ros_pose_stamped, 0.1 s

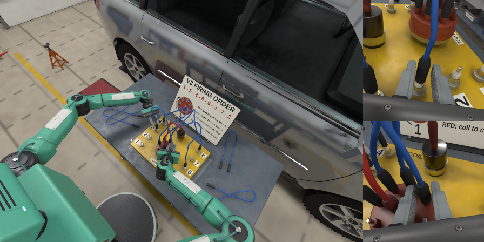R 585 -36 145, 72 39 -57, 48 -87 1, 23. L 640 152 101, -36 -86 -37, -92 39 0, 22. Base. Camera 305 -279 1023, 43 30 -85, 64 -76 6
right_pose: {position: {x: 0.5855, y: -0.0359, z: 0.1447}, orientation: {x: -0.857, y: -0.224, z: -0.451, w: 0.113}}
right_gripper: {position: 0.0226}
left_pose: {position: {x: 0.6395, y: 0.1520, z: 0.1006}, orientation: {x: 0.456, y: -0.689, z: 0.312, w: 0.468}}
left_gripper: {position: 0.0224}
base: {forward: 0.0000, left: 0.0000, turn_left: 0.000}

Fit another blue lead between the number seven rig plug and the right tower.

right_pose: {position: {x: 0.5836, y: -0.0374, z: 0.1471}, orientation: {x: -0.857, y: -0.224, z: -0.451, w: 0.113}}
right_gripper: {position: 0.0306}
left_pose: {position: {x: 0.6415, y: 0.1546, z: 0.1014}, orientation: {x: 0.457, y: -0.689, z: 0.312, w: 0.468}}
left_gripper: {position: 0.0304}
base: {forward: 0.0000, left: 0.0001, turn_left: 0.000}
